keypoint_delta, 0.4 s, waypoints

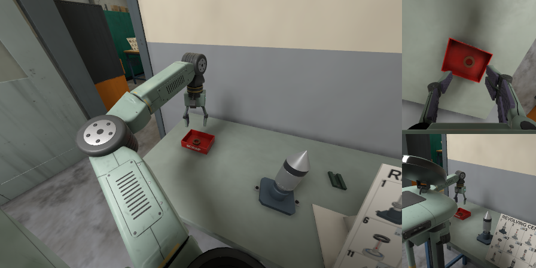R -23 347 524, 0 100 0, -100 0 9, 70. Base. Camera 480, 0 62 78, 100 0 0

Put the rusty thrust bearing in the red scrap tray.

R501458500498501500498501500
